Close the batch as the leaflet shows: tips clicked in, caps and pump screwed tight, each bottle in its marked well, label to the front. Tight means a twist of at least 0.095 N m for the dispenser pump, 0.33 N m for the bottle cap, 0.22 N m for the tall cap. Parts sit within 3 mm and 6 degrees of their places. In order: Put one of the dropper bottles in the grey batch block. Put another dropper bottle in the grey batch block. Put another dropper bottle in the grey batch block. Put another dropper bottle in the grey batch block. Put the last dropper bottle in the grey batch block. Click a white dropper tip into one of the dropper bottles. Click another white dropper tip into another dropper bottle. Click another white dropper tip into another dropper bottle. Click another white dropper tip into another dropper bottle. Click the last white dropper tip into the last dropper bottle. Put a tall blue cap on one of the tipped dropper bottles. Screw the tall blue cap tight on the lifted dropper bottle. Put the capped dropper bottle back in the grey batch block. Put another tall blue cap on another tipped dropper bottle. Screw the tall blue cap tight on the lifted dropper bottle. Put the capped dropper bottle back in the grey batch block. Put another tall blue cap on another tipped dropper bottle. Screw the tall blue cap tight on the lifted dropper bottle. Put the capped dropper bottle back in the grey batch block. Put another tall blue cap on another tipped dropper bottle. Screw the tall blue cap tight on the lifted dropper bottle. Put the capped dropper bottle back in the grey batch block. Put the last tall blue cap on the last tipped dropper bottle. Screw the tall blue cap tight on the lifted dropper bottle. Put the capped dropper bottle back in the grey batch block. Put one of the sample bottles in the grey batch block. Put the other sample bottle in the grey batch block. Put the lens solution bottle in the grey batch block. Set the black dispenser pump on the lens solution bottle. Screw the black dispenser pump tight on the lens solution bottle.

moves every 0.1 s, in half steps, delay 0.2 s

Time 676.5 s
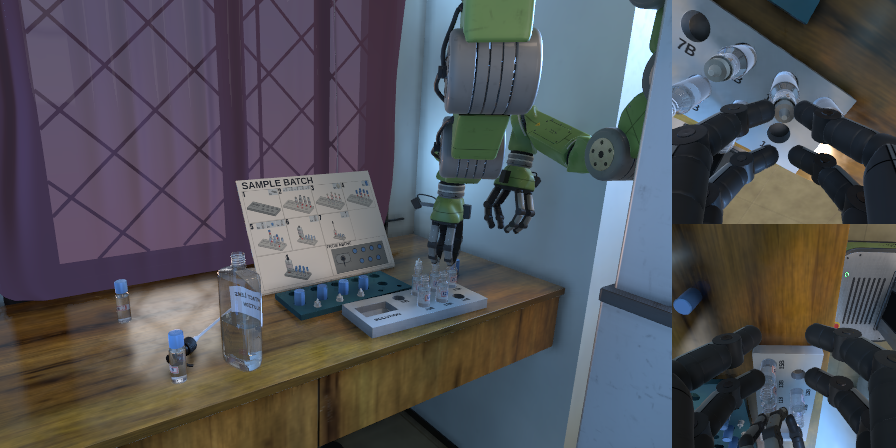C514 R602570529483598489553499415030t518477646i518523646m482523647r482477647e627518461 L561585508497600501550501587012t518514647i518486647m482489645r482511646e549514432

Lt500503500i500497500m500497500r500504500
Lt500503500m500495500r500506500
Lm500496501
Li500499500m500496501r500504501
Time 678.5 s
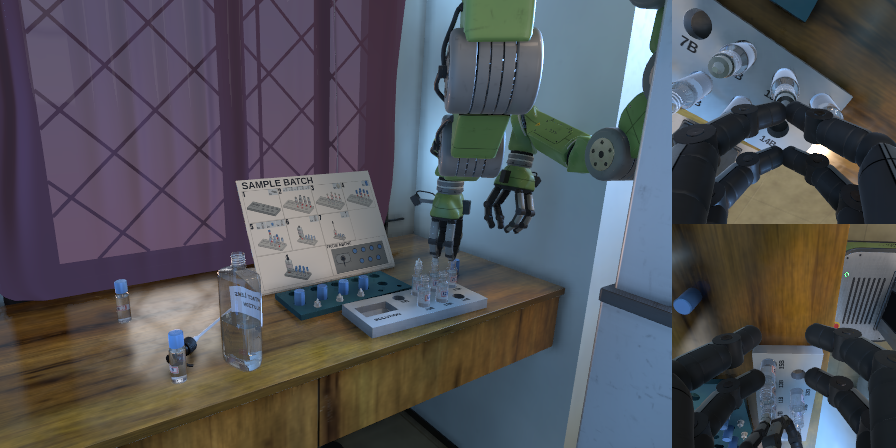C514 R602570529483598489553499415030t518477646i518523646m482523647r482477647e627518461 L561582508499600500549500587000t518508645i518494644m482494644r482505644e548513432

Lt500499500i500499502m500501500r500499500
L496520491i500500501
L496520491496500498500i500499502m500501500r500500499
Lt500500501m500499500
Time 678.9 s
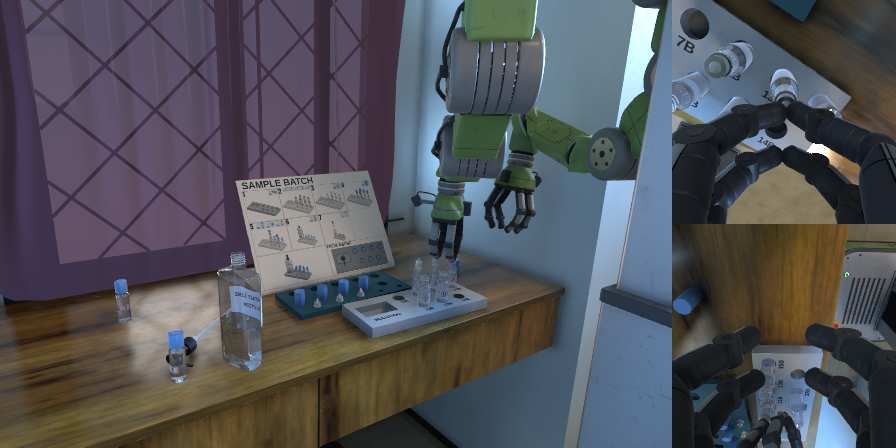C514 R603570529483598489553500415030t518477646i518523646m482523647r482477647e627518461 L561583508499600502549499587000t518508645i518494643m482492645r482506645e548513432

L496514491t500500501i500499501m500499500r500500499
L497502494t500500499i500501500m500501500r500499500
L497496496t500501500i500499500m500499500r500501501
L498494499t500502500i500499500r500502501
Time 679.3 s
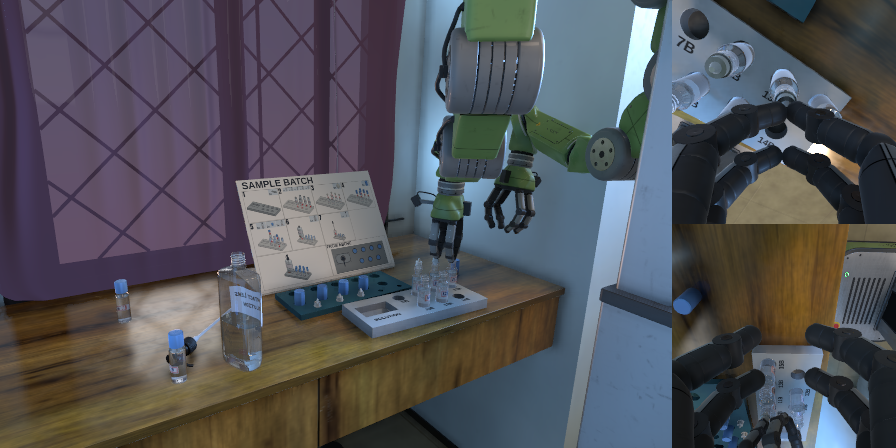C514 R603570529483598489553500415030t518477646i518523646m482523647r482477647e627518461 L561583508499600501549499587000t518508645i518494644m482491645r482507645e548513432

L499486497t500501500r500501500
L500472496t500501500i500499500m500499500r500501500
L492456493500506500500t500507501i500492501m500492501r500510501
Re499502502 L479442493500512500500t500510501i500489502m500489501r500513501e492478493
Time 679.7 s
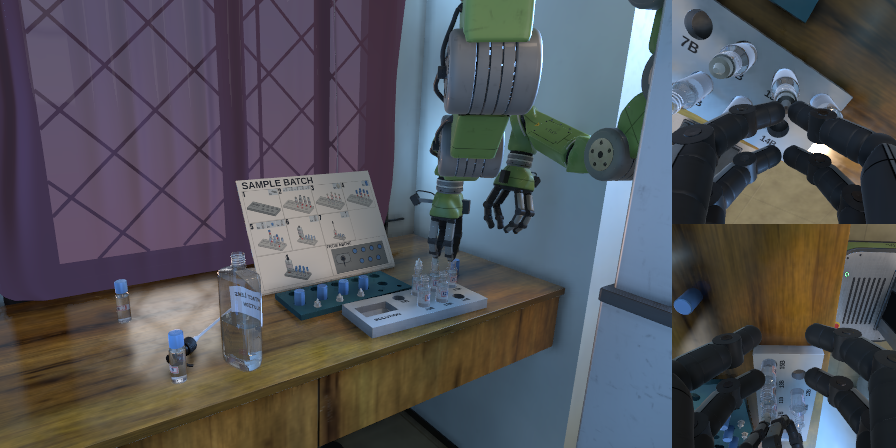C514 R602570529483598489553499415030t518477646i518523646m482523647r482477647e627518461 L561582508499600500549500587002t518510645i518493644m482491645r482508645e548513432

Re499504502 L455456487500516500500t500509501i500489502m500490501e486480488
L431486481500520500500i500492502
L410518472498524499500t500502500m500497500r500503500
L402532472500526500500t500501500
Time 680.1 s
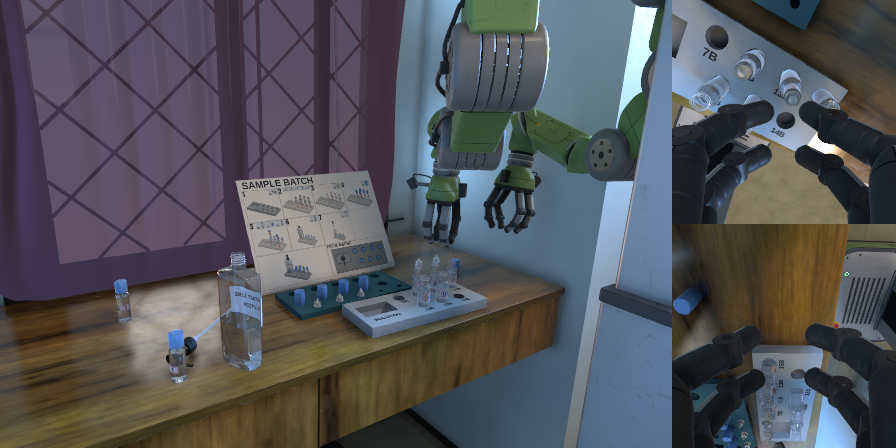C514 R603570529483598489553499415030t518477646i518523646m482523647r482477647e627518461 L556572507500600501555500583020t518519646i518484645m482482646r482518646e547510430

R499498497 L398538470499526502500m500499500
L398540470499526502500i500499500
L398540470499526502500
L400540471502526501500
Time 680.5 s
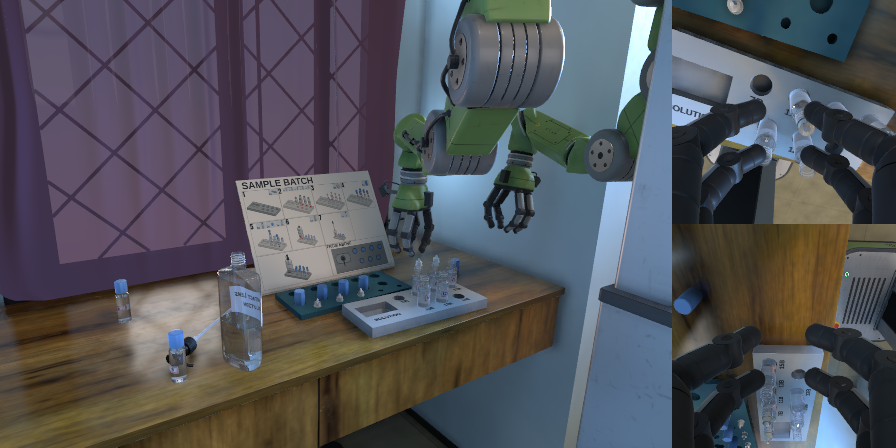C514 R602570529483598489553499415030t518477646i518523646m482523647r482477647e627518461 L537577501500600500569500572026t518521646i518479647m482479646r482521646e541511424

L400540471502526501500
L398540470501526503500
L397540472501526503500
L400540471501526503500
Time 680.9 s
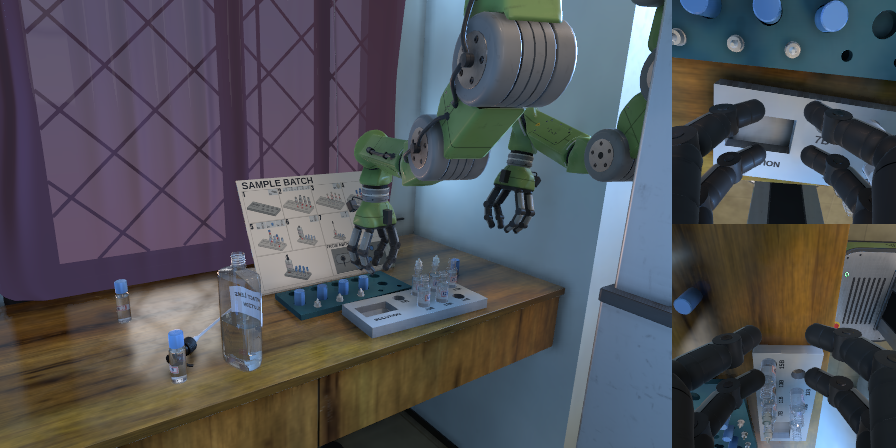C514 R602570529483598489553499415030t518477646i518523646m482523647r482477647e627518461 L516586495501600500582499558027t518521646i518479647m482479646r482521646e536513422

L410534474501524503500
L427528479501520503500
L453518486499512502500
L479506493
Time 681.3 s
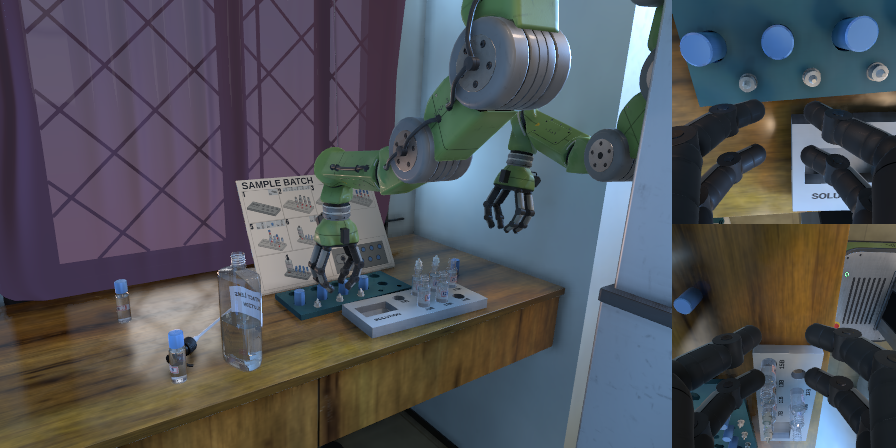C514 R602570529483598489553499415030t518477646i518523646m482523647r482477647e627518461 L495594489500600500591499542027t518521646i518479647m482479646r482521646e530514423

hold
L501498498502500501500
hold
hold
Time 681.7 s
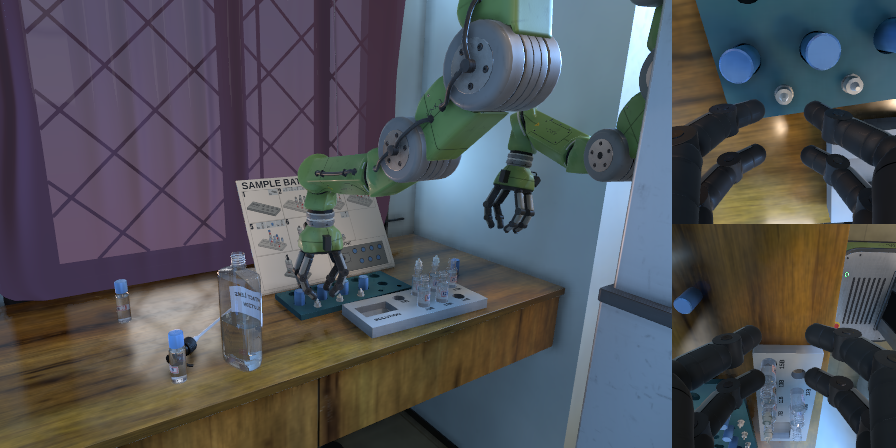C514 R602570529483598489553499415030t518477646i518523646m482523647r482477647e627518461 L488597488500600500593500537027t518521646i518479647m482479646r482521646e528514425

L501518498
L501536498
L501540498
L501534498
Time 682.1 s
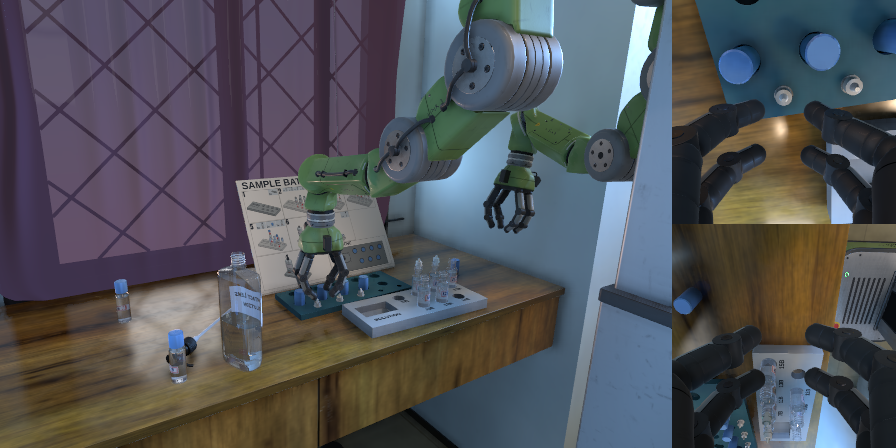C514 R602570529483598489553499415030t518477646i518523646m482523647r482477647e627518461 L489598488500600500593500537027t518521646i518479647m482479646r482521646e528514424

L501520498
hold
hold
Lt500498500i500502500m500502500r500498500
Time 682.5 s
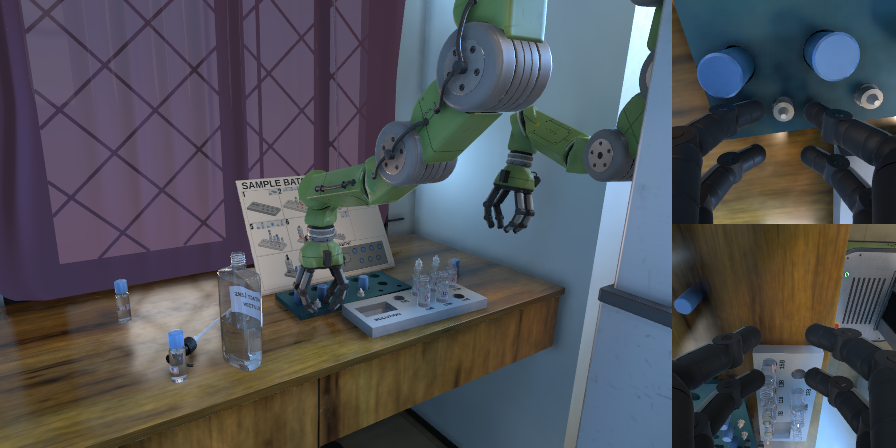C514 R602570529483598489553499415030t518477646i518523646m482523647r482477647e627518461 L489605488500600500593500537026t518521646i518479646m482479646r482521646e527515426

Lt500496500i500504500m500504500r500496500
Lt500496500i500505500
Lt500496500m500504500r500496500
Lt500496500i500504500m500504500r500496500
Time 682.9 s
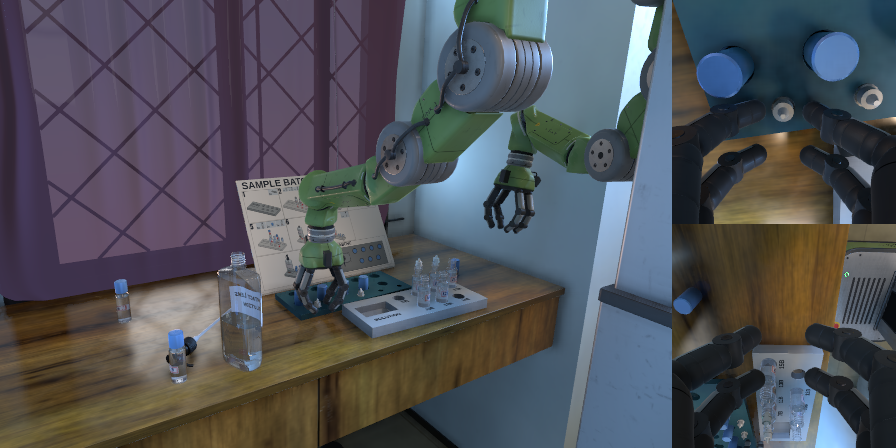C514 R602570529483598489553499415030t518477646i518523646m482523647r482477647e627518461 L489605488500600500593500537023t518519646i518480646m482480646r482520646e527515426

Lt500498499i500503499m500504499r500497499
Lt500494498i500509497m500509497r500492497
Lt500491497i500514495m500514495r500487495
L501496498t500491497i500514495m500513495r500487495
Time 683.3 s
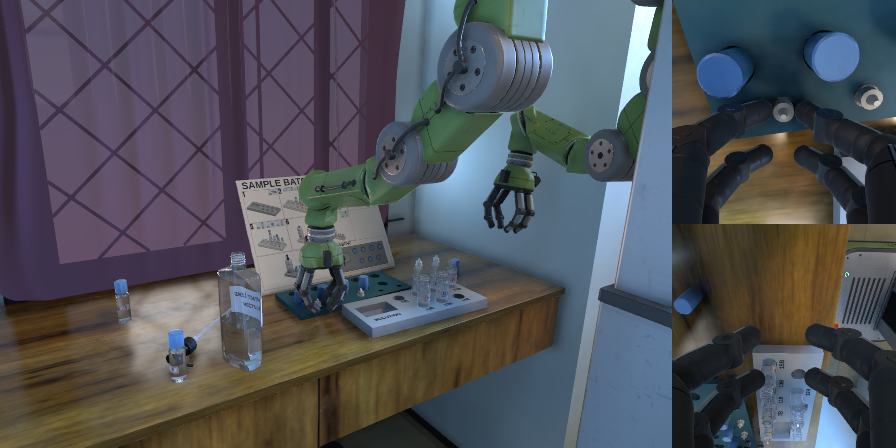C514 R602570529483598489553499415030t518477646i518523646m482523647r482477647e627518461 L489605488500600500593500537014t518515646i518485646m482485646r482515646e527515426

L501484498t500491497r500491497
L505468498m500505498
L527460501t500492497i500510496m500503499r500496499
L552460501t500494498i500508497m500502500r500498500
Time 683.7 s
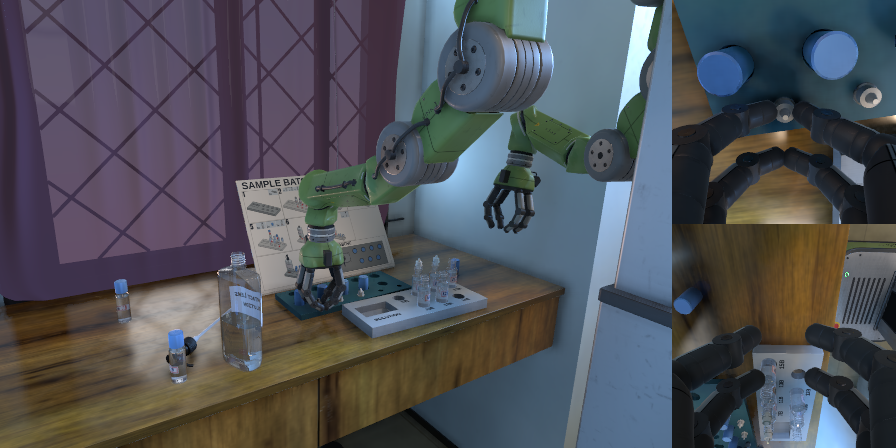C514 R602570529483598489553499415030t518477646i518523646m482523647r482477647e627518461 L489604488500600500593500537010t518513646i518487645m482494643r482506643e527515426

L579460501t500495498i500506498m500500501r500500501
L597460502t500497499i500504499m500498501r500502501
L606462502i500503499m500497501r500503501
L606462502t500498500i500503500m500497501r500504501
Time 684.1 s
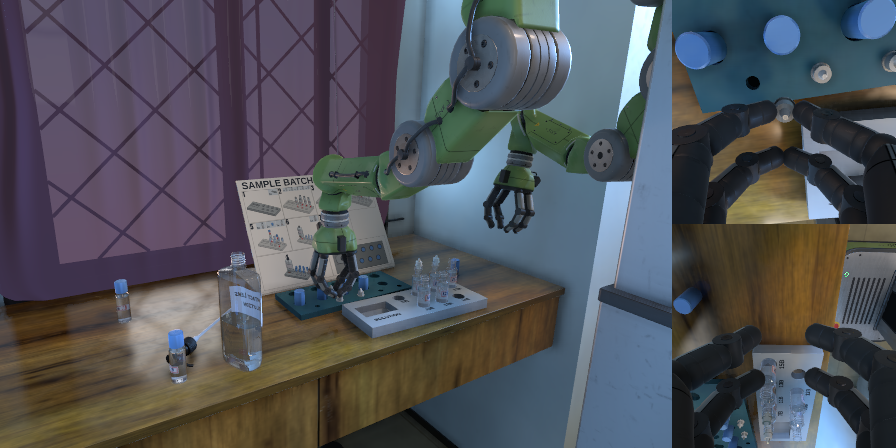C514 R602570529483598489553499415030t518477646i518523646m482523647r482477647e627518461 L498596488500600501593500537010t518513646i518487646m482493644r482507644e532515421

L605462504t500499500i500502500m500497501
L605462504m500497501r500503501
L606462502i500502499
L606462502i500501499m500498500
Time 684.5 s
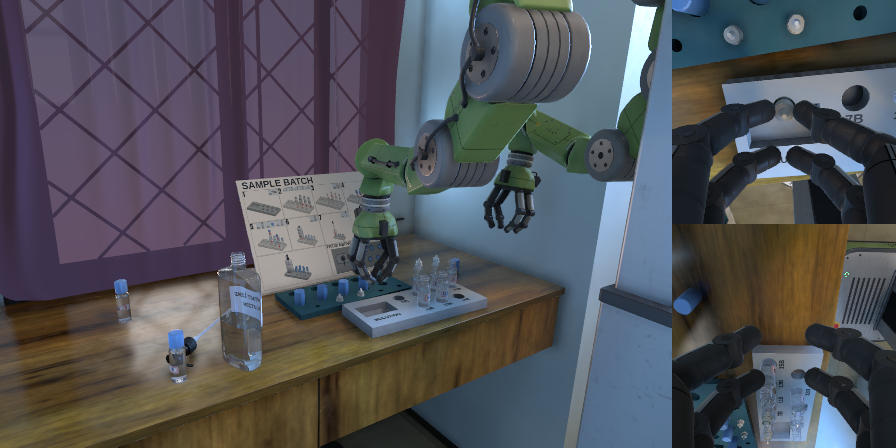C514 R602570529483598489553499415030t518477646i518523646m482523647r482477647e627518461 L520588489499600501593501537012t518513647i518486647m482490645r482510645e539514415

L606460502t500499499m500498500r500502500
L604462501
L597470502
L585482503t500497499i500505498m500503499r500497499
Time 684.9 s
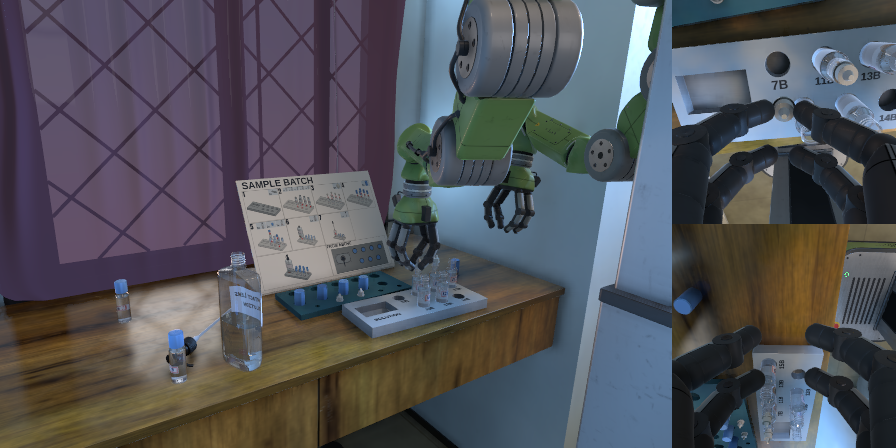C514 R602570529483598489553499415030t518477646i518523646m482523647r482477647e627518461 L542580490499600501593501537012t518513647i518485646m482488646r482512646e543513413

L556506501t500494498i500510497m500508498r500492498
L528526499t500490496i500514494m500512495r500488495
L510522499t500491496i500513495r500490496
Lt500493498i500510497m500504499r500496499
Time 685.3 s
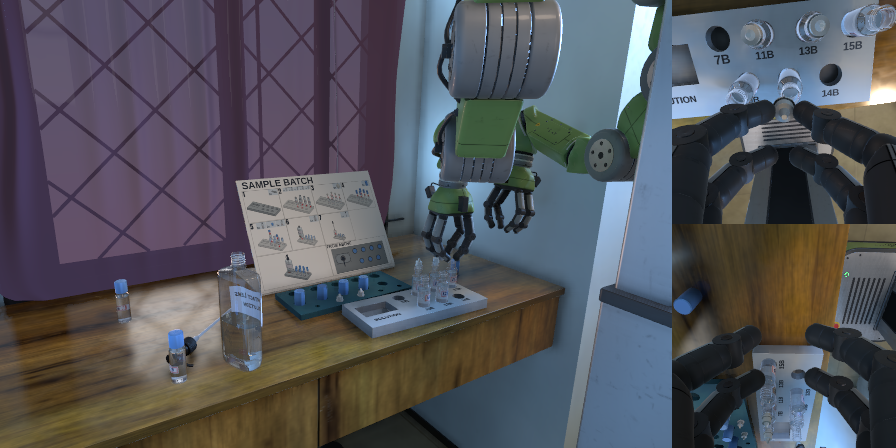C514 R602570529483598489553499415030t518477646i518523646m482523647r482477647e627518461 L559577491499600500593501537011t518513646i518486646m482490645r482511645e545512415

Lt500495499i500507498m500500501r500500501
Lt500496499i500505499m500498501r500502501
L499500497t500497499i500504499m500497501r500503501
L497510496502500501500t500498499i500503499m500497501r500504501
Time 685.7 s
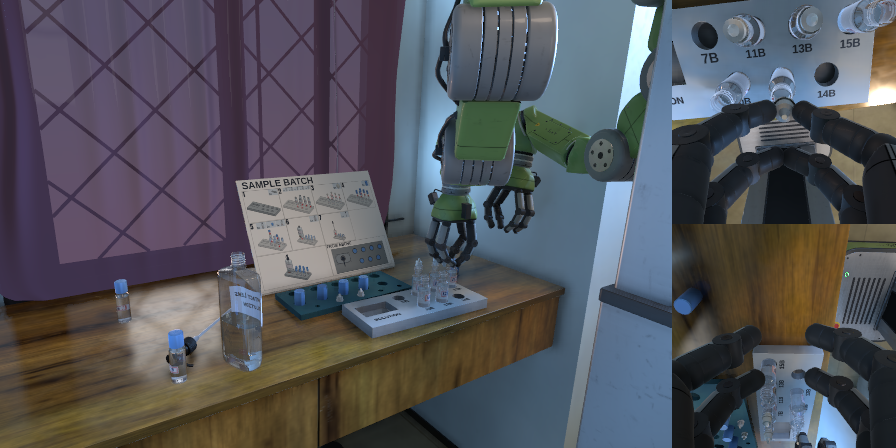C514 R602570529483598489553499415030t518477646i518523646m482523647r482477647e627518461 L560580491500600500593500537010t518513646i518487646m482493644r482507644e546513415

L496520495504500500500i500503499m500497501
L496524498504500500500t500499499i500502499m500497501r500503501
L499522497
L499512497
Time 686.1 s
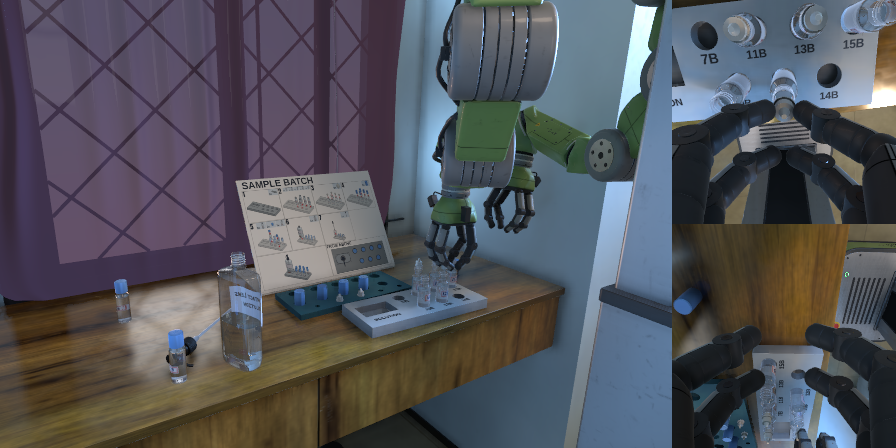C514 R602570529483598489553499415030t518477646i518523646m482523647r482477647e627518461 L559582491500600501593500537011t518513647i518486647m482490645r482510645e545514414

hold
L499500497
Lt500497500i500503499m500501500r500499500
Li500504499r500498500
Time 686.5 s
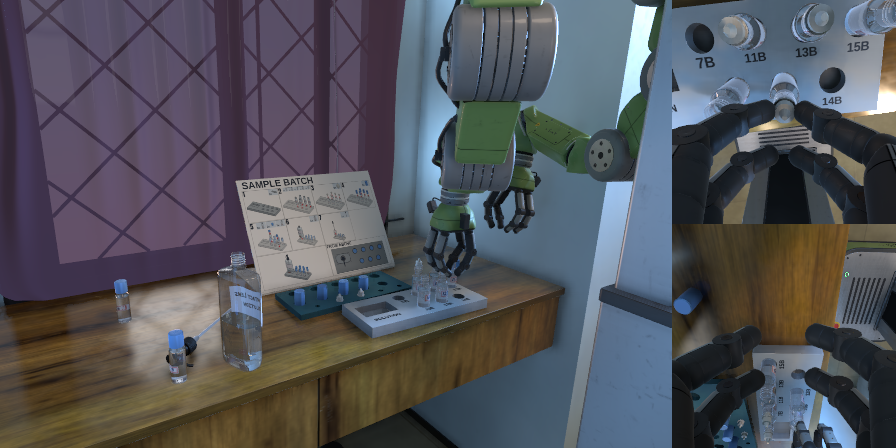C514 R602570529483598489553499415030t518477646i518523646m482523647r482477647e627518461 L559585491500600502593500537012t518514646i518486646m482489646r482512646e545515414

Lt500497499m500502499
Lt500498499i500503499m500501500r500499500
Lt500499500i500501500m500499500r500501500
Lt500501500i500499500r500502500
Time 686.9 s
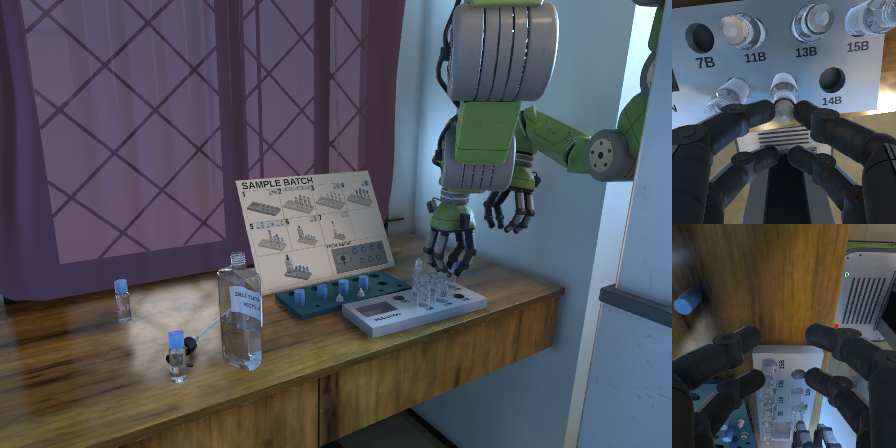C514 R602570529483598489553499415030t518477646i518523646m482523647r482477647e627518461 L559585491500600502593500537011t518513647i518486646m482489646r482511646e545515414

Lt500502500m500497500r500503500
Lt500502500i500498500m500497500r500503500
Lt500503500i500497500m500496500r500504500
Lt500503500m500496500
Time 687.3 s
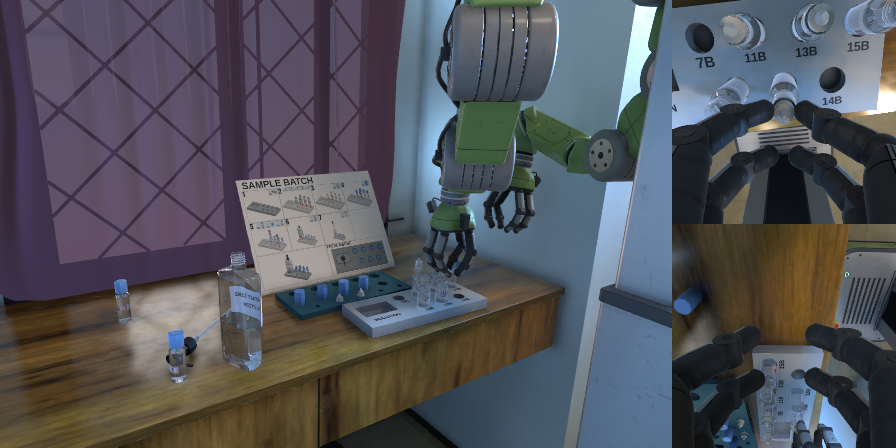C514 R602570529483598489553499415030t518477646i518523646m482523647r482477647e627518461 L559585491500600502593500537013t518514647i518485647m482489646r482512646e545515414

Lm500496501r500504501
Lm500497501
Li500499500
Lm500498500r500502500
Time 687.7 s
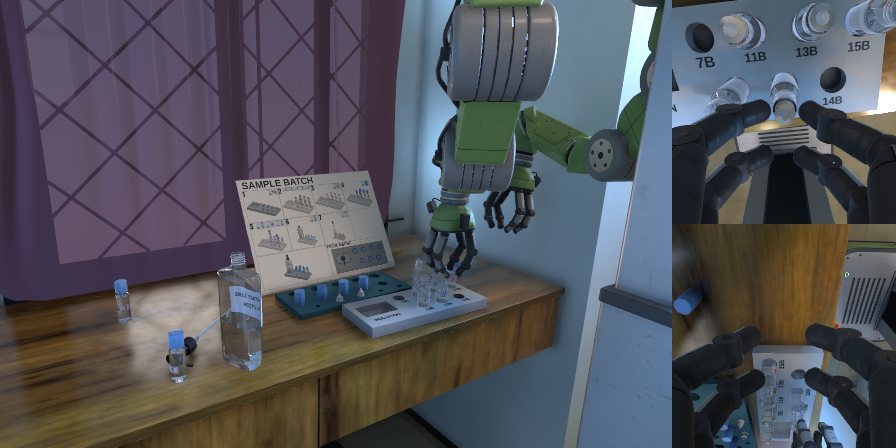C514 R602570529483598489553499415030t518477646i518523646m482523647r482477647e627518461 L559585491500600502593500537019t518518647i518483647m482484646r482516646e545515414

hold
Lm500499500r500501500
L501490498497500501500
L501482498496502500500t500497500i500503500m500502500r500498500
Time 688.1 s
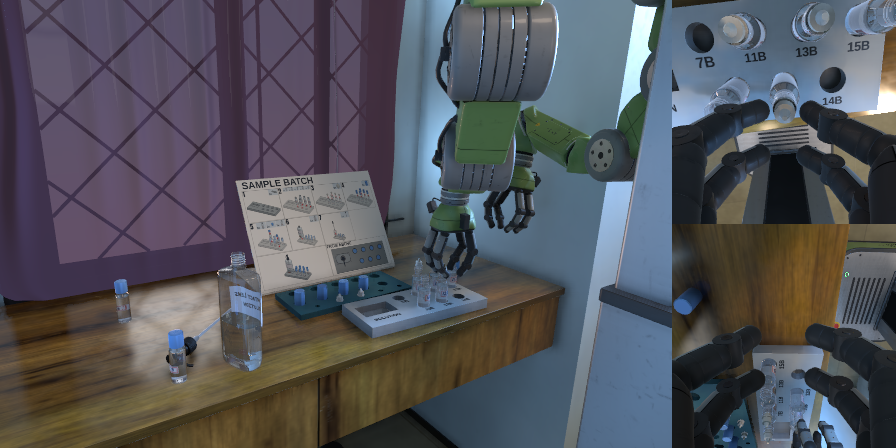C514 R602570529483598489553499415030t518477646i518523646m482523647r482477647e627518461 L559585491500600502593500537020t518518647i518482647m482482646r482518646e545515414

L500484500t500495500i500505500m500504500r500496500
Lt500495500i500505500m500504500r500496500
L499498497t500495500i500505500m500504500r500496500
Lt500497500m500504500r500496500
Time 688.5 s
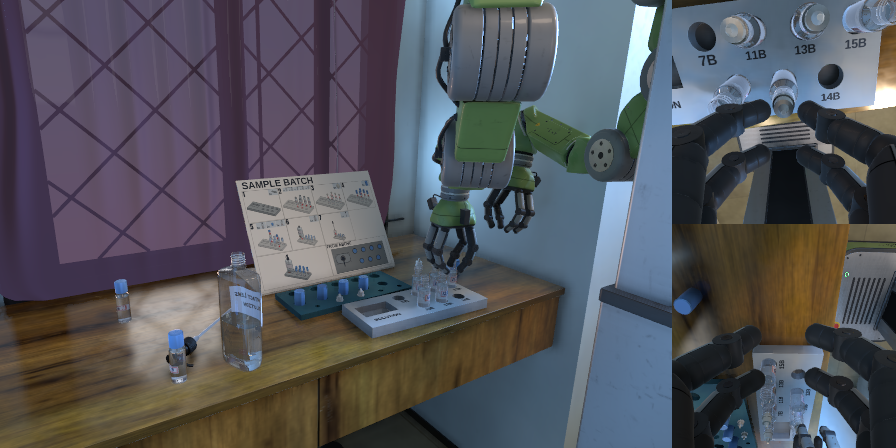C514 R602570529483598489553499415030t518477646i518523646m482523647r482477647e627518461 L559582491500600500593500536016t518516647i518484647m482483646r482517646e546514415

Lt500496498i500506498m500505498r500495498
Lt500490495i500515493m500515494r500485494
L500506496t500499499i500502499m500502499r500498499
L500512496t500496499i500506498m500505499r500495499
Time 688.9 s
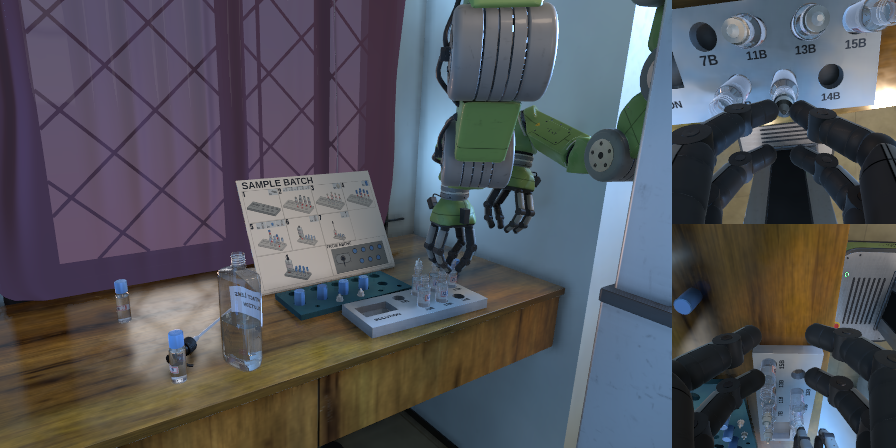C514 R602570529483598489553499415030t518477646i518523646m482523647r482477647e627518461 L559582491500600500593500536006t518511646i518489646m482488646r482512646e546514415

L498516495t500492497i500513494m500509496r500491496
L498520492t500490496i500517492m500513494r500487494
L498520492t500491497i500515494m500511495r500489495
Lt500492497i500514494m500509496r500491496
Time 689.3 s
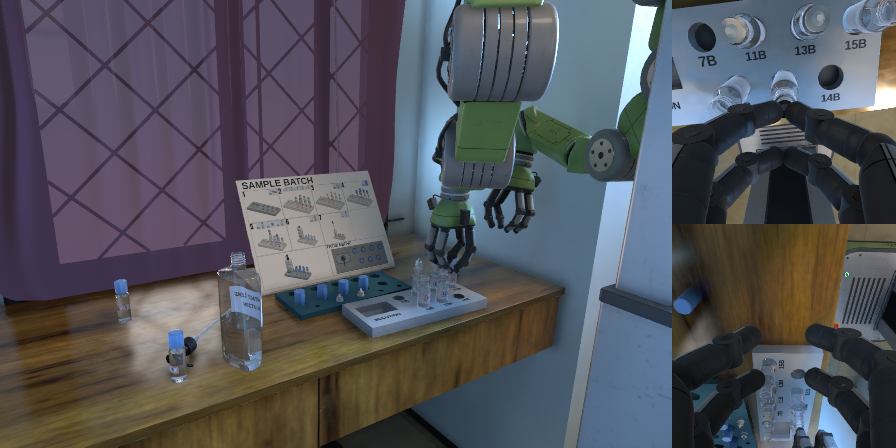C514 R602570529483598489553499415030t518477646i518523646m482523647r482477647e627518461 L559583491500600501593500536001t518508645i518491645m482494644r482506644e546514415

Lm500508496r500492496
Lt500494498i500512495m500507497r500493497
Lt500495499i500509497m500505498r500495498
L498508495t500499499i500503499m500502499r500498499
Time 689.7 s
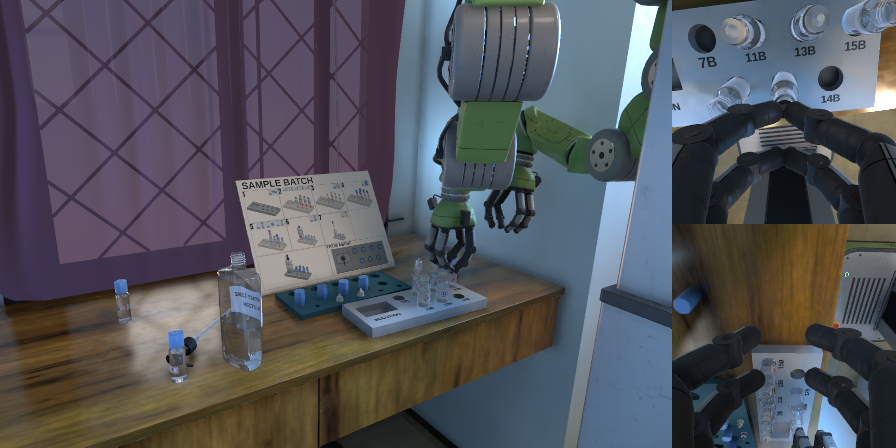C514 R602570529483598489553500415030t518477646i518523646m482523647r482477647e627518461 L559583491499600502593500536000t518507644i518491645m482494644r482506644e545514414

L499498497t500501500i500499500m500499500r500501500
L498496499t500502500m500499500r500501500
L500492500t500499500
L501478498t500501500i500499500
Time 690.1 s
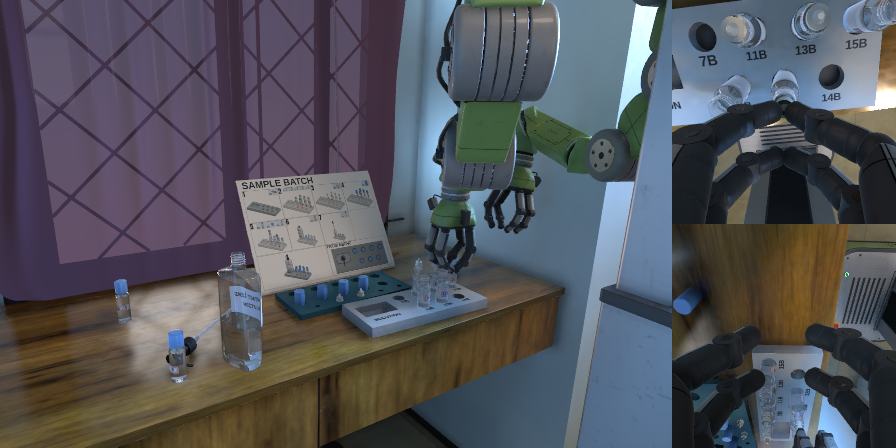C514 R602570529483598489553499415030t518477646i518523646m482523647r482477647e627519461 L559583491499600501593500536002t518508645i518491645m482493644r482507644e545514414

L496464498500498500500t500504500i500496500m500496500r500504500
L478458502t500511501i500490501m500489501r500511501
L457462509500496500500t500511502m500488502r500512502
L429482518498494499500i500493501m500490502r500510502
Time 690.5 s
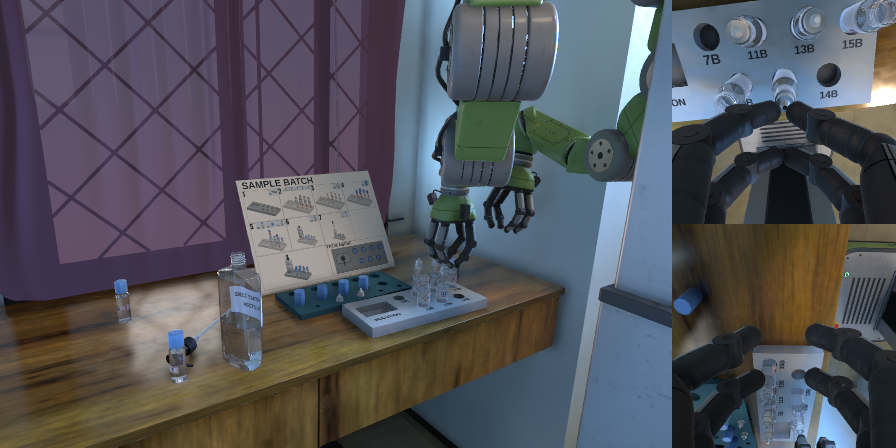C514 R602570529483598489553499415030t518477646i518523646m482523647r482477647e627518461 L559579491500600501593500536005t518510645i518489645m482492644r482508644e545513415

L406504527498494499500t500504501i500496501
L394514529500494500500m500497501
L392516528501492503500
L393522526501492503500r500501500
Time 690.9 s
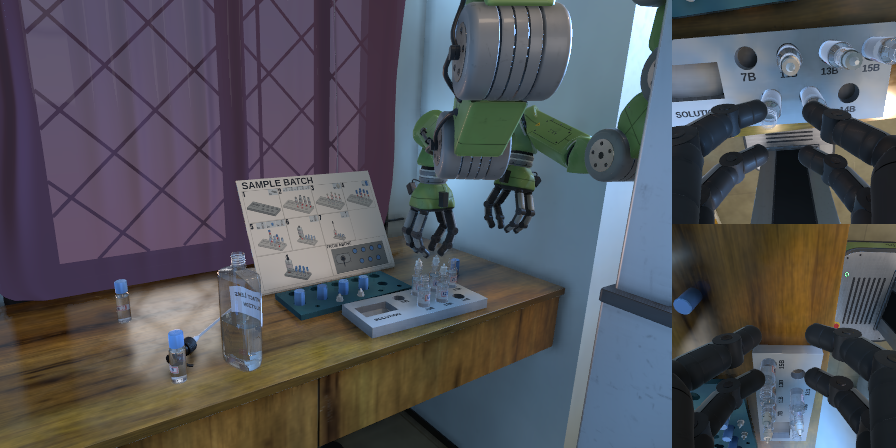C514 R602570529483598489553499415030t518477646i518523646m482523647r482477647e627518461 L546575495501600500592500539024t518520646i518480646m482480646r482520646e543512418

Re500502500 L398534525501494503500e471492541
L416558521502494501500
L438578514502492501500
L466578509
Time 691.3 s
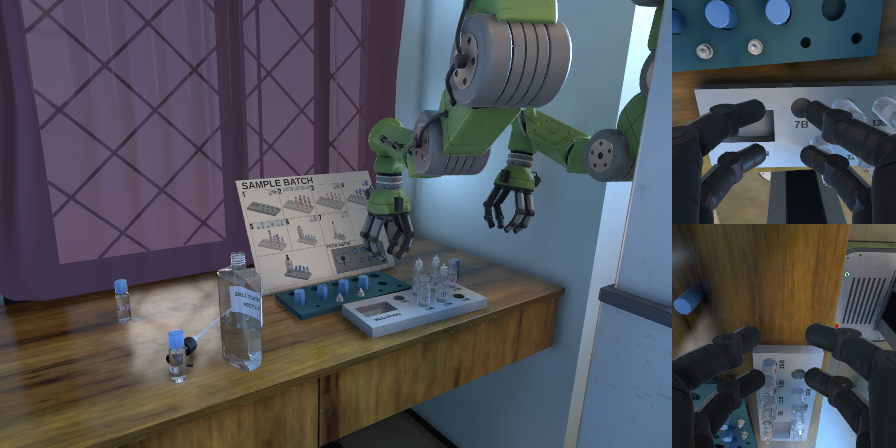C514 R602570529483598489553499415030t518477646i518523646m482523647r482477647e627519461 L523580501500600500590500544026t518521647i518479647m482479647r482521646e538511425

L487564502501496503500
L498538499
hold
hold
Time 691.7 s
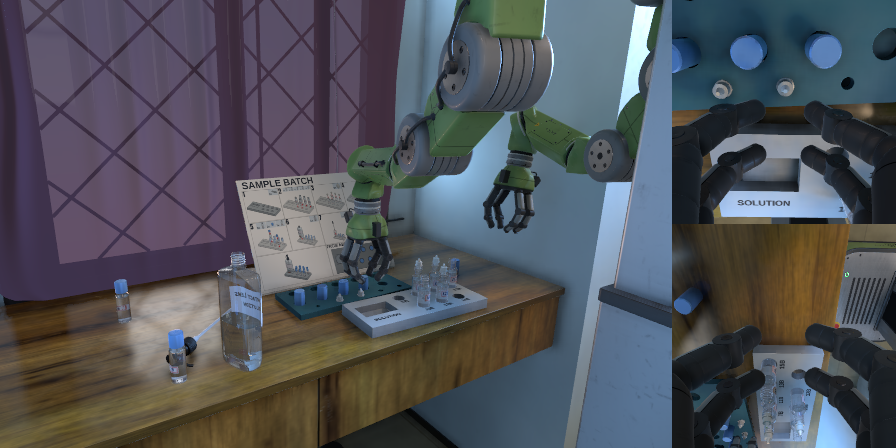C514 R602570529483598489553499415030t518477646i518523646m482523647r482477647e627519461 L514595503500600499588500548026t518521647i518479647m482479647r482521646e534513431

hold
L502518501
L501536503
L501540503
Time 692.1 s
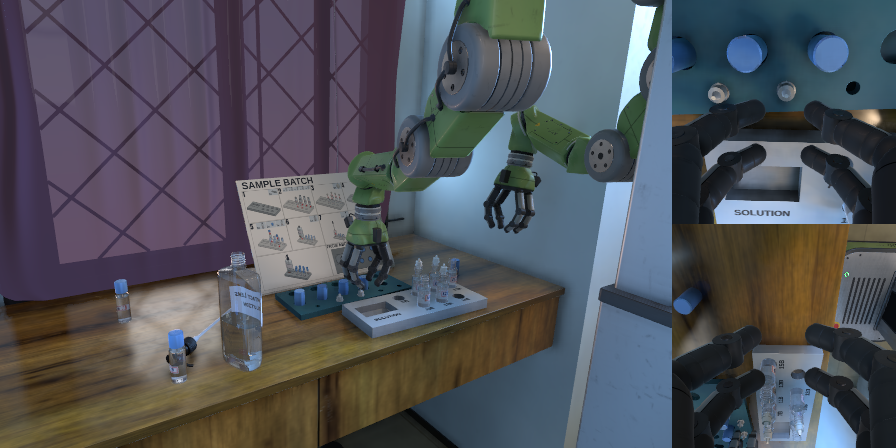C514 R602570529483598489553499415030t518477646i518523646m482523647r482477647e627519461 L514597503500600500588500548026t518521647i518479647m482479647r482521646e534513431

L502532501
L501520498
hold
hold
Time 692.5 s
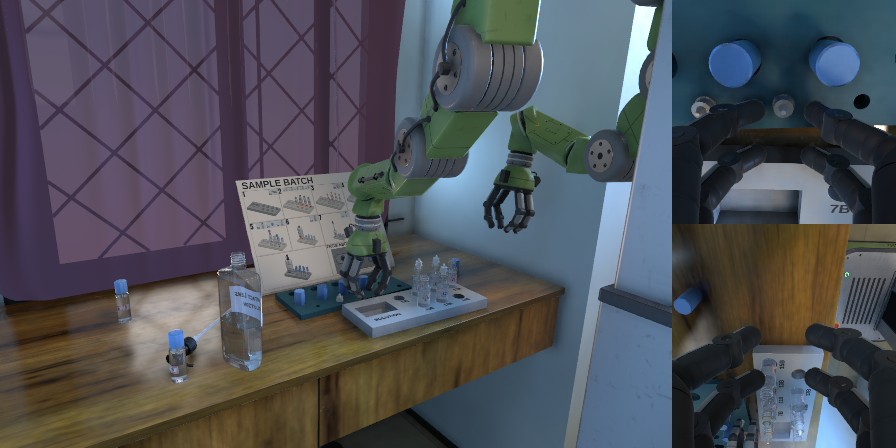C514 R602570529483598489553499415030t518477646i518523646m482523647r482477647e627519461 L515604504500600499588501548026t518521647i518479647m482479647r482521646e534514434

Lt500498500i500503500m500503500r500498500
Lt500495500i500505500m500505500r500496500
Lm500505500
Lt500495500i500505500m500505500r500496500
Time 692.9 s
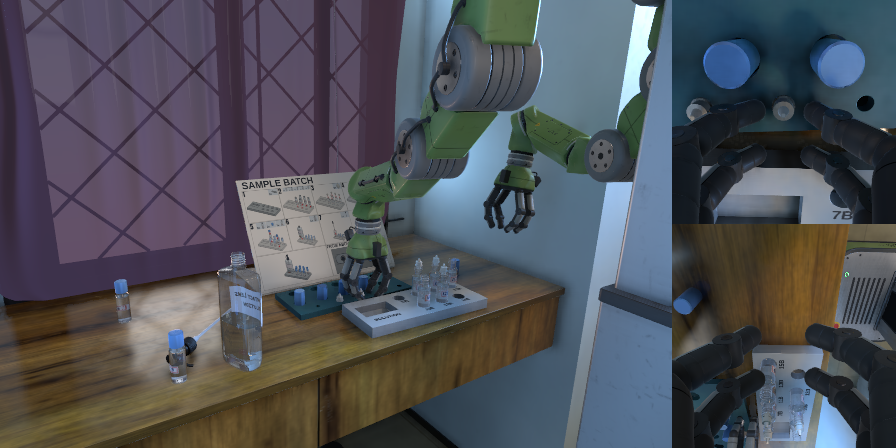C514 R602570529483598489553499415030t518477646i518523646m482523647r482477647e627519461 L515605504500600500588501548026t518521646i518479647m482479647r482521646e534514434

Lr500496500
Lt500496499i500505498m500506498r500495498
Lt500493497i500511496m500512495r500489496
Lt500490496i500515494m500515494r500486495
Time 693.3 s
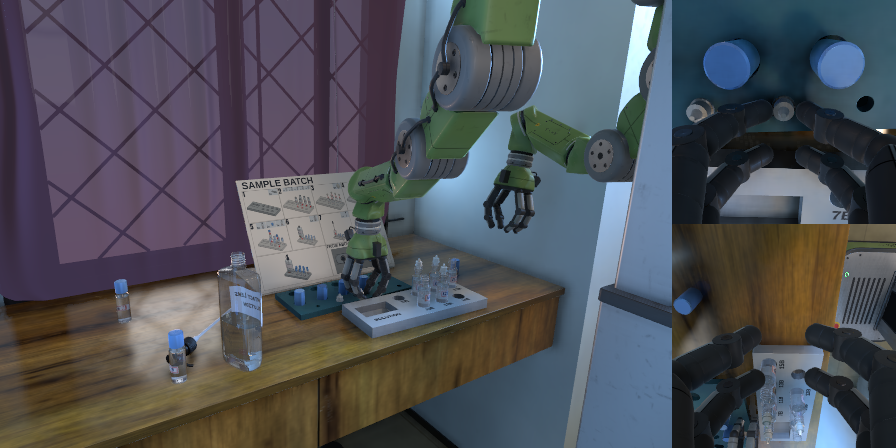C514 R602570529483598489553499415030t518477646i518523646m482523647r482477647e627519461 L515605504500600500588500548015t518515646i518485646m482485647r482516646e534514434

L498496499
L500482500
L504462497t500492497i500511496m500504498r500495498
L514438491502496501500t500493498i500509497m500502499r500498499
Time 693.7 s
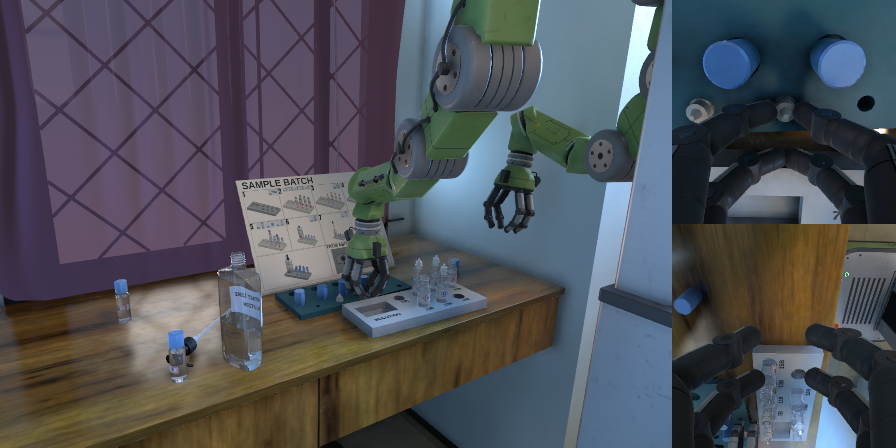C514 R602570529483598489553499415030t518477646i518523646m482523647r482477647e627519461 L515605504500600500588500548010t518513646i518488645m482495643r482507643e534514434

L528422481500494500500t500495498i500507498m500501500r500499500
L554424468500492500500i500506498m500499500r500501500
L577438455498492499500t500497499i500504499m500498501r500502501
L592452447498492499500t500498499i500503499m500497501r500503501
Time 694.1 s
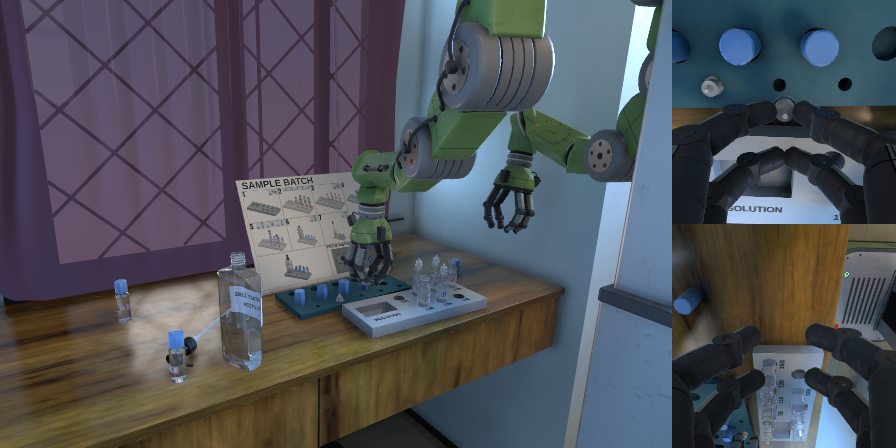C514 R602570529483598489553499415030t518477646i518523646m482523647r482477647e627519461 L517594502499600501587500550010t518513646i518487646m482494643r482508644e536513429

L596458447498492499500m500497501r500503501
L595462446498492499500t500499499i500502499m500497501r500503501
L588468450498492499500
L563486463t500496499i500506498m500502500r500498500
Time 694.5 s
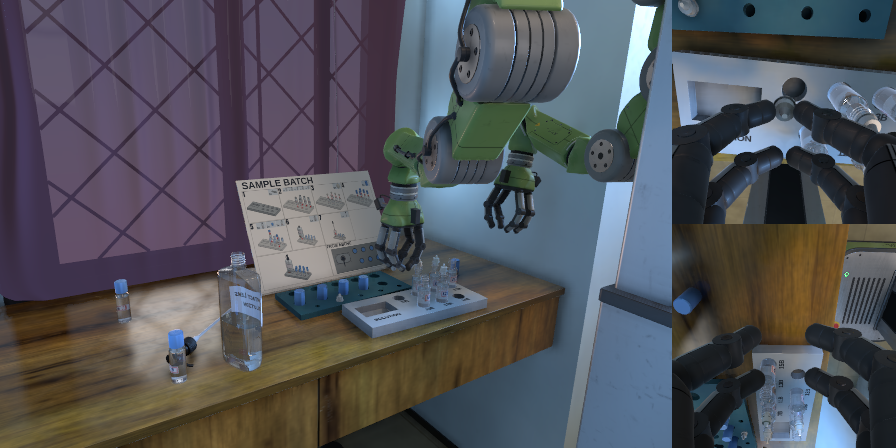C514 R602570529483598489553499415030t518477646i518523646m482523647r482477647e627519461 L535582493499600501583500555011t518514646i518486646m482492644r482510645e542513415

L535504478498496499500t500493498i500510497m500507498r500493498
L514508491t500491497i500513495m500510496r500490496
L504504497t500492497i500511496m500506497r500494497
L501500498499500497500t500494498i500508497m500502499r500498499
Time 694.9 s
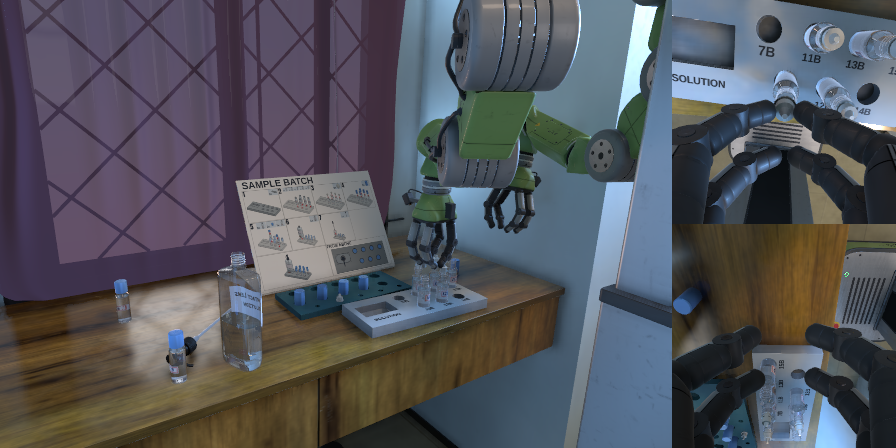C514 R602570529483598489553499415030t518477646i518523646m482523647r482477647e627519461 L548579485499600501581501558011t518513646i518487646m482492645r482509645e543513408

Lt500496499i500506498m500499500r500501500
Lt500497499i500505499m500498501r500502501
L499502497t500497499i500503499m500497501r500503501
L499510497502500501500t500498499i500502499m500497501r500503501
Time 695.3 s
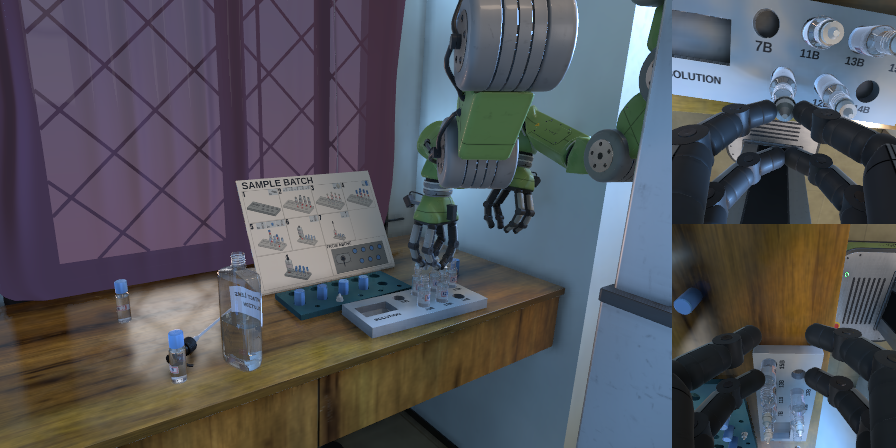C514 R602570529483598489553499415030t518477646i518523646m482523647r482477647e627519461 L549580485500600500581500559010t518513646i518487646m482494644r482508644e543513408

L500520496503500504500m500497501r500503501
L500524496
L499520497502500501500t500499500m500498501r500502501
L499512497i500502500
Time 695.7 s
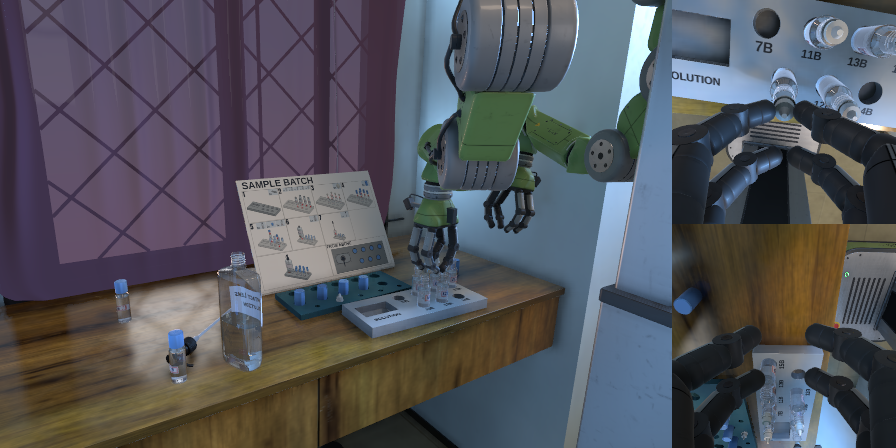C514 R602570529483598489553499415030t518477646i518523646m482523647r482477647e627519461 L549582485499600501581501559012t518514646i518486646m482491645r482511645e543514408

Lt500498500
hold
hold
Lt500499499
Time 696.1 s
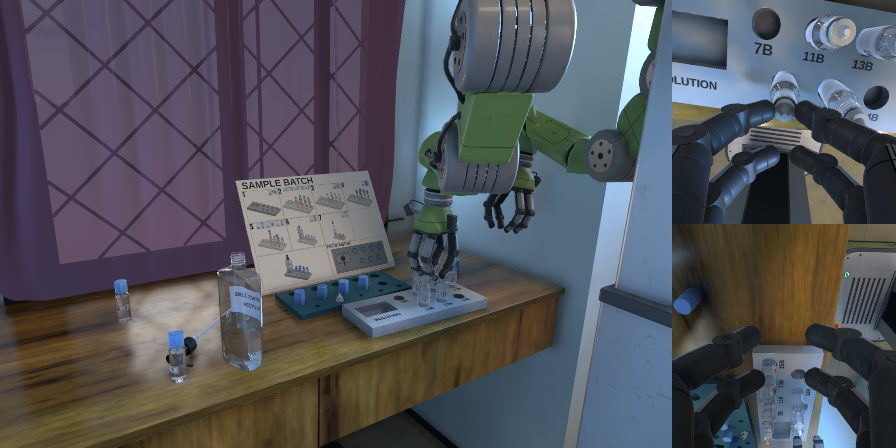C514 R602570529483598489553499415030t518477646i518523646m482523647r482477647e627519461 L549585485499600501581500559012t518514647i518486647m482490646r482512646e543515407

Lt500500499i500501500
Lt500501500i500499500
Lt500501500m500498500r500502500
L501500498t500502501i500498500m500497500r500503500
